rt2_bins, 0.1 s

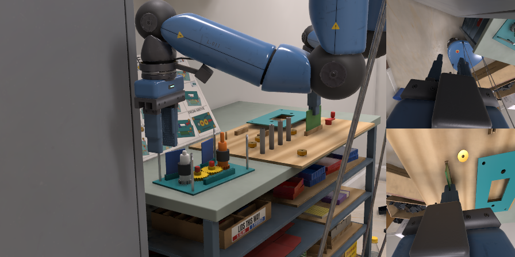R 351 -497 75, 0 0 -100, 99 -10 0, 2. L 371 289 173, 0 0 -100, 0 -100 0, 39. Base. Camera -204 1116 451, 51 -83 -24, -86 -51 -4

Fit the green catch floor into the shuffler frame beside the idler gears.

0 128 132 142 128 128 128 255 128 128 128 128 128 128 150 128 128 128
